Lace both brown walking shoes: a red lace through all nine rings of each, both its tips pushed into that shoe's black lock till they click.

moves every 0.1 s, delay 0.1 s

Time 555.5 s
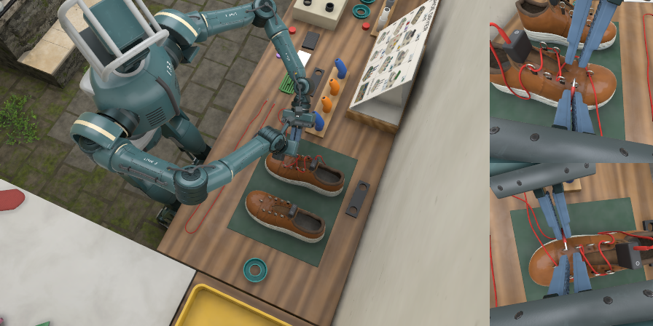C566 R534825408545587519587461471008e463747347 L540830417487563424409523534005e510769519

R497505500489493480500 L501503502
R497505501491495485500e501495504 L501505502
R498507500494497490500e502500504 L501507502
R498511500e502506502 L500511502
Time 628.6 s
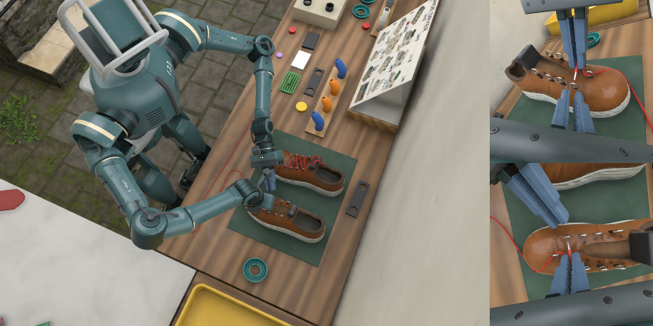C566 R514831363529595515592478467005e439750318 L519830376515544411420558515008e508794499

L500501500
L500501500500501501500
R501502501500500501500 L499502498503503507500
R502503502499500501500 L500502497505505513500
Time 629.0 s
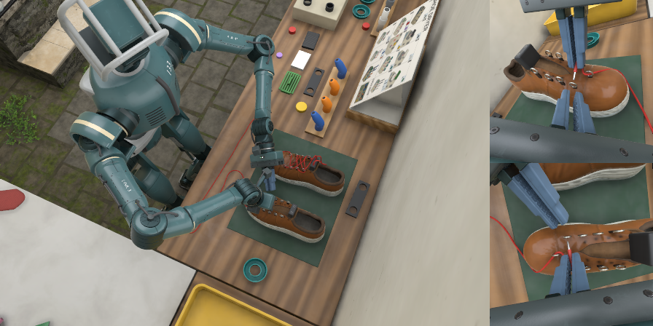C566 R514832363528595515592478467005e439750318 L518831375509547412416551519008e510791498

R502503503 L501502497505505512500
R501503503499500500500 L498502496504505510500
R501502503 L496502497504504509500
R502502503 L498502496503502508500
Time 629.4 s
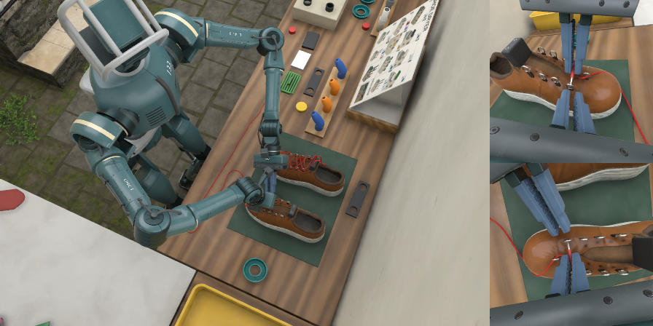C566 R514833364528595514592478467005e441750319 L517832373496552415411537527008e517769488

R502502503 L502502498503501506500e499428444
R502502503 L507501501503501505500
R501501503 L505501501504502505500
R502501506 L501504499504503507500e492484475
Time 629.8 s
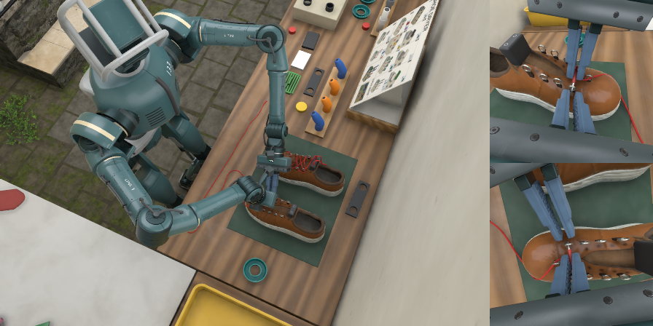C566 R515833366528595514592478467005e442751320 L519833373489555417409528531008e516747469

R503502507e507498506 L499504496504503507500e495496482
R503502505 L499503497503502505500e498501492
hold
hold
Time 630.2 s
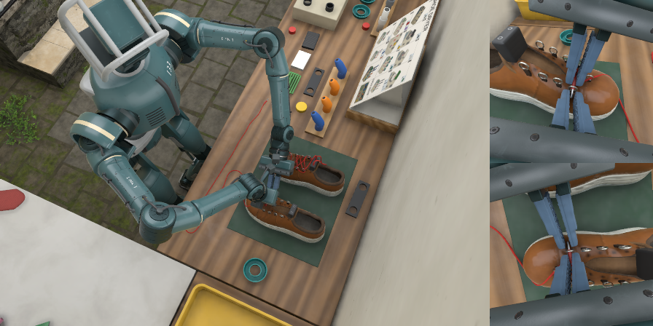C566 R516834367528595514592478467005e444750322 L518834372484557419408522534008e515746464

hold
L500500500500500500492
hold
hold
hold
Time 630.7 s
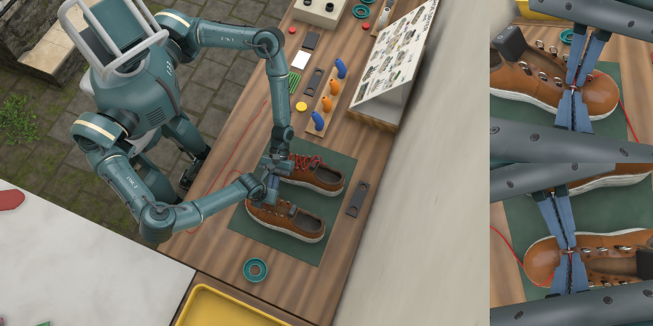C566 R516834367528595514592478467005e444750322 L518834372484557419408522534002e515746464

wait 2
R500500500500501500510
R500500500500501500504
L501501502
L503502507502499499500
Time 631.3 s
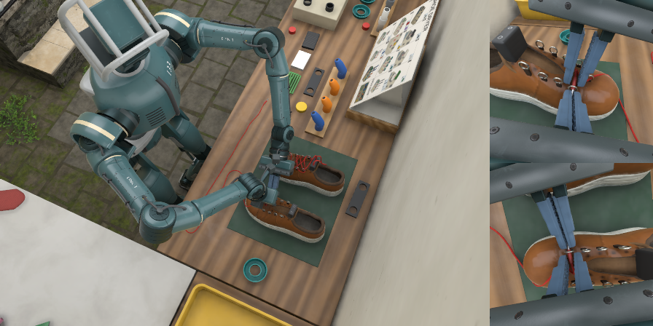C566 R516834368528595514592478467007e444750322 L519834372484557419409522534002e515746464

L505503511504499498500
L505502513507498497500
L504501513509498497500
L504499514510498497500
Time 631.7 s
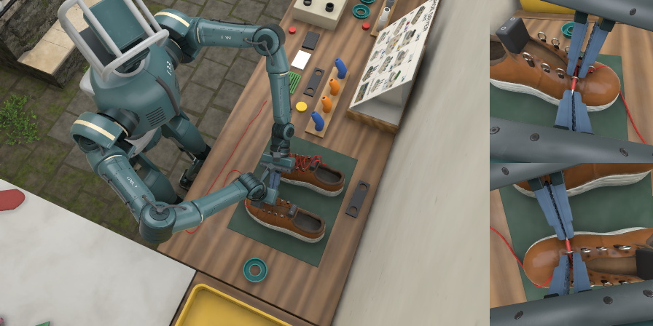C566 R516834368528595513592478467007e444750322 L520835377487563424408522534002e514742466

R499498500 L505497514510498497500
R498492499 L505496514509498497500
R497488500502499499500 L504494514507498497500
R499487505508498498500 L503491513504499498500
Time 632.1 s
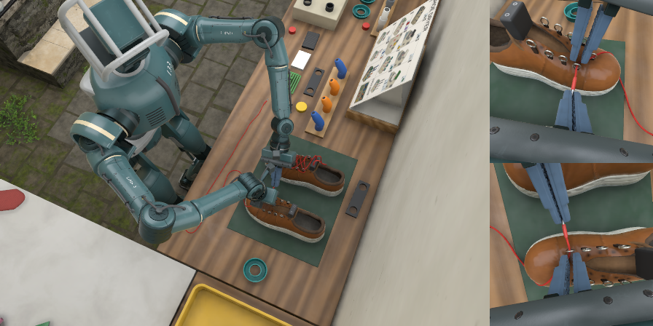C566 R515831367528595515592478467007e442749321 L522833383493574434409522534002e514736469

R501489511512497496505 L501489510
R504492517514496495500 L500491507501500500500
R506495523513497495500 L500493505
R510497528512497495500 L500496503
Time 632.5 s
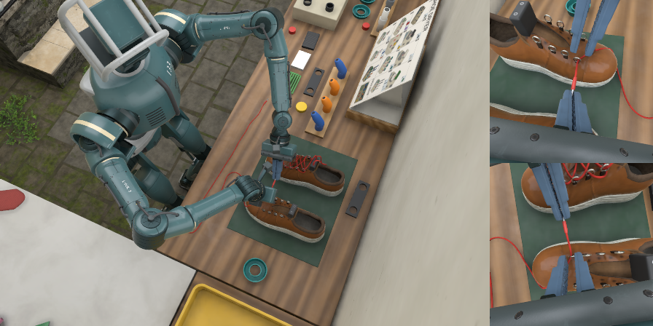C566 R516827373532589531592478467012e439754317 L522829387494576435409522534002e513733472

R510499526510498496500 L500498501
R505500514 L500499500
hold
hold
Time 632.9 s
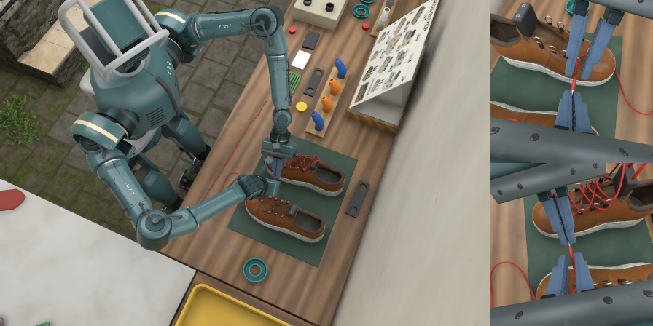C566 R519827381535584541592478467012e440757318 L522828387494576435409522534002e513732473

hold
hold
R502502501498500501500
R503505502496500502500
R503506503
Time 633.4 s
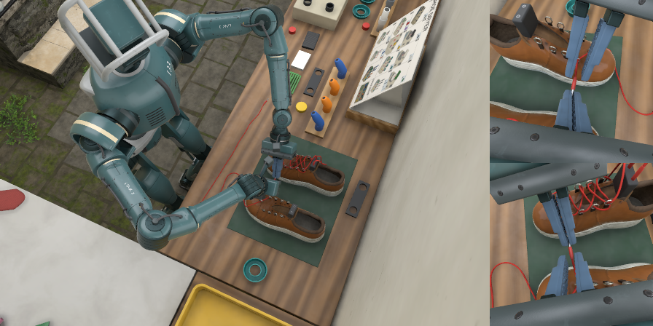C566 R520828382534585539592478467012e442756320 L522828387494576435409522534002e513732473

R502506503
R501505502
hold
hold
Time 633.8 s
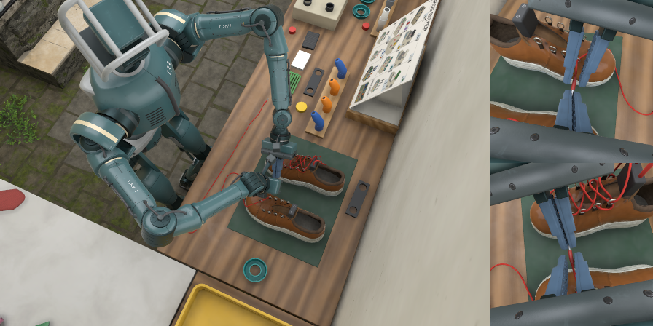C566 R520830383534586538592478467012e444757321 L522828387494576435409522534002e513732473

R500500500499500500488
hold
R500500500500500500500
hold
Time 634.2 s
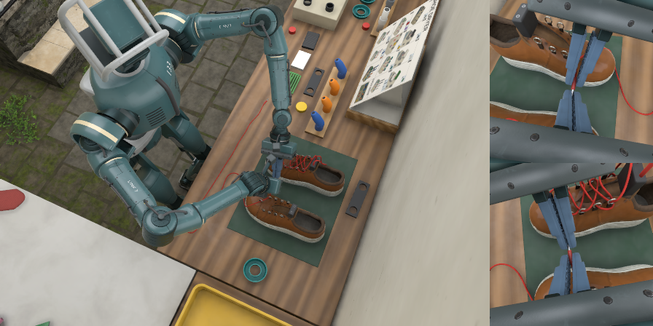C566 R520830383534586538592478468005e444757321 L522828387494576435409522534002e513732473

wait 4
L500500501
hold
hold
hold
L500500501499500500510
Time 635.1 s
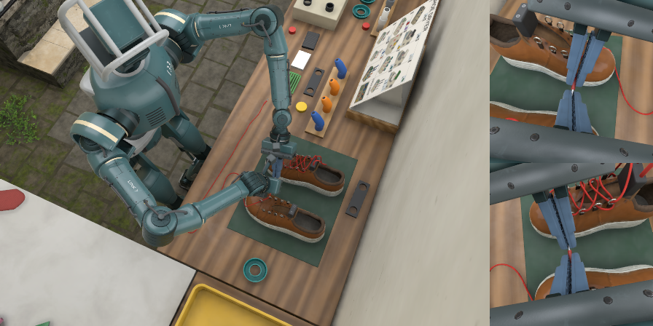C566 R520830383534586538592478468004e444757321 L522828387494576435409522534002e513732473

L500500501499500500507
L500499500500500500500
hold
L501497503500499495500
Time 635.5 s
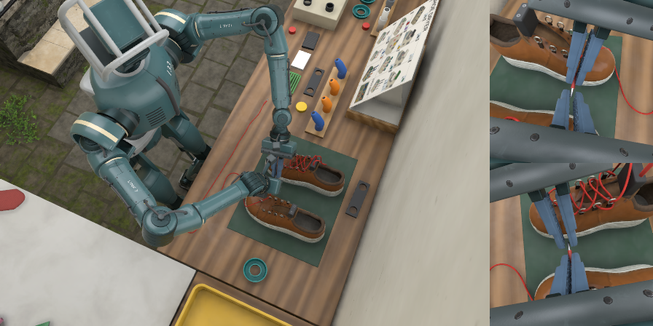C566 R520830382534586538592478467004e444757321 L522828387494575435409522534008e513732473

L502493511499498487500
R500496499 L501491513499497483500
R499490497501501500500 L500493509501495484500
R498479492503502499500 L499496504503494486500e498494498
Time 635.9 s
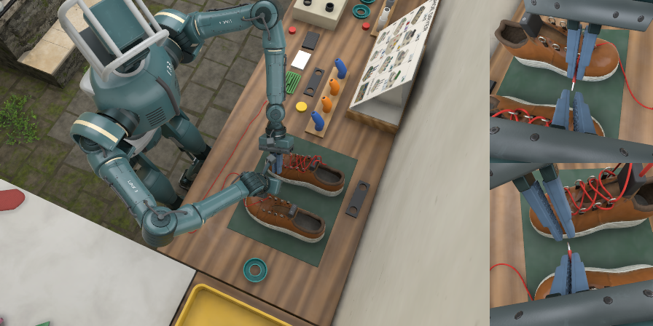C566 R520828382534586538592478467004e443756320 L523825392513574435414541529008e512729478

R497465486505503499500 L497497502505494488500e496493490
R496453483506502498500 L497498502506494490500e495492486
R496447482506502498500 L498497501506495491500
R496446482505502497500e476483488 L498499500505497494500e496495489
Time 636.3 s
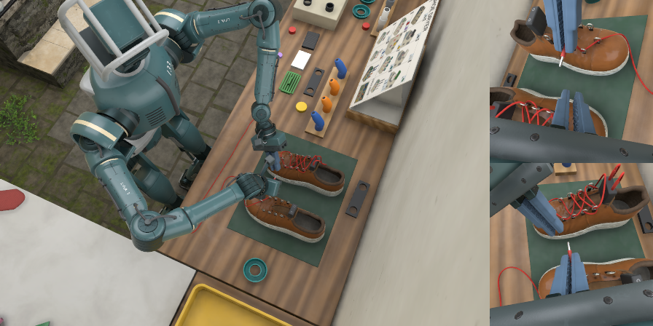C566 R519813376538582543590479462004e434751314 L522824393529576441418551526008e510726473

R496448482504501496500e477483490 L499500500
R496448483502500494500 L500500501501499499500
R496448483501500493500
R496446483500500492500 L499500500500500500500
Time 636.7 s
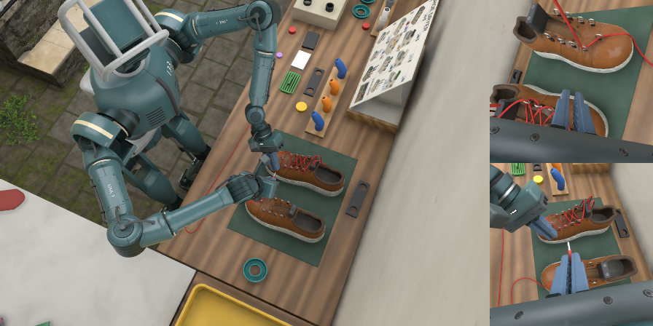C566 R517787367545576546587473459004e424744310 L522824393534576445420554526008e510725472

R496445483499500490500
R495444483499501489500
R495444482499501488500e478487496
R495445481499502488500
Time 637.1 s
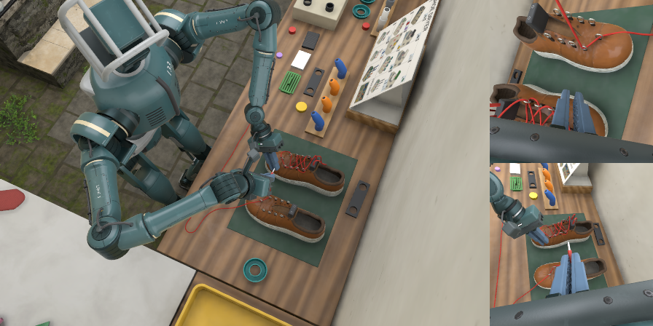C566 R515763360557569544581459459004e415739308 L522824393533576445420554526008e510726472

R495446480499502489500
R494447477499502489500
R494448474501503488500
R492451470502503488500
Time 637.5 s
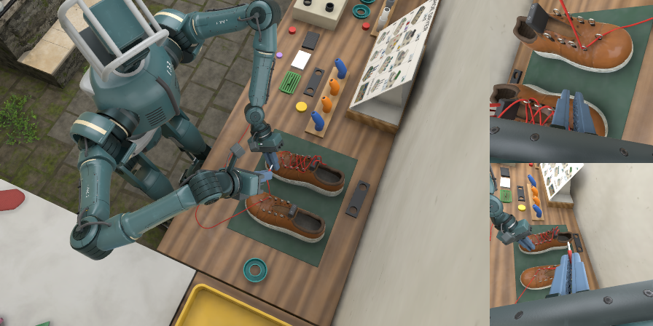C566 R513740350570558542572445457005e408736307 L522824393533576445420554526008e510726472

R491453466503503488500
R491454464504502488500e484499498
R491455465504502488500
R493455473504502489500
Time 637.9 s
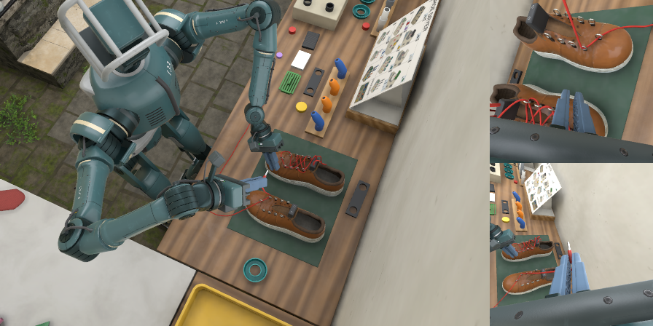C566 R510722337579545542561437452005e402736306 L522824393533576445420554526008e510726472

R496457484503502492500
R499462493502502494500
R500469499
R498490500500500501500
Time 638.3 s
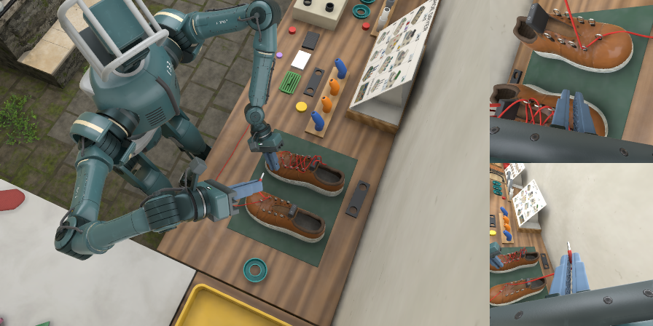C566 R508705330585534541552433448005e404733308 L522824393533576445420554526008e510726472

R495517502498499505500
R492539502497498507500
R491548502497498507500
R490552503498498507500e480517494
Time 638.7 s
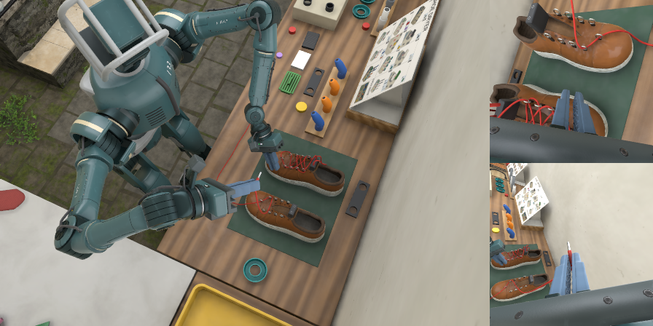C566 R506713331581541541558435451005e400737306 L522824393533576445420554526008e510726472

R490555504499498506500e478517495
R490557504500499505500
R491558503500499504500
R493558503500499504500
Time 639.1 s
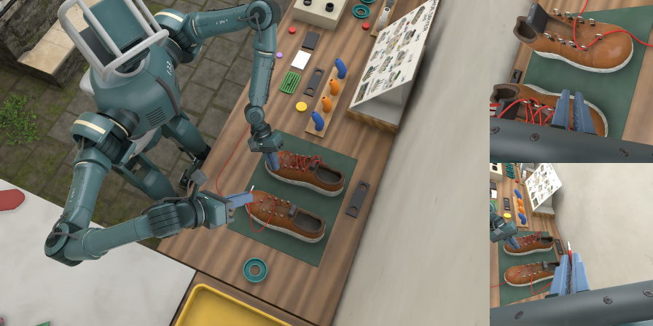C566 R501737333577548542564439453005e391745304 L522824393533576445420554526008e510726472

R495558504501498505500
R498558504501498505500
R501558503502499504500
R502558504502499504500
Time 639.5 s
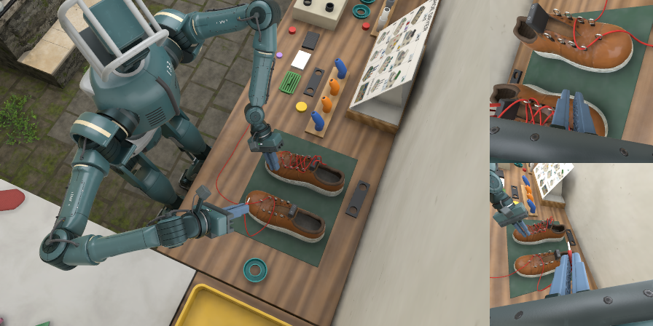C566 R499762335573552545569444454005e386753303 L522824393533576445420554526008e510726472

R502558504502499504500e501507500
R503558504502499504500e505508499
R505557504502499504500e510510499
R506558505502499505500
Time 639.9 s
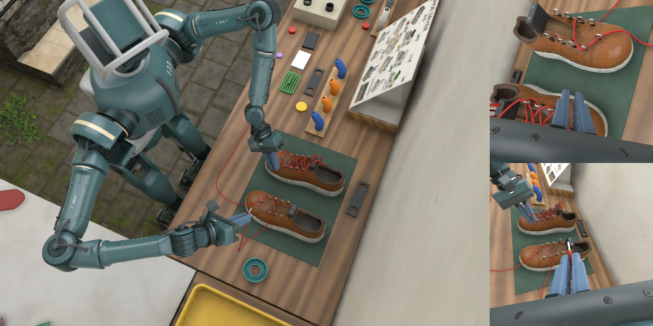C566 R501791337568555548573450453005e388757303 L522824393533576445420554526008e510726472

R507556506501499504500
R511555506501499504500
R518553506501499504500
R521548508502499503500 L500500499e501502502
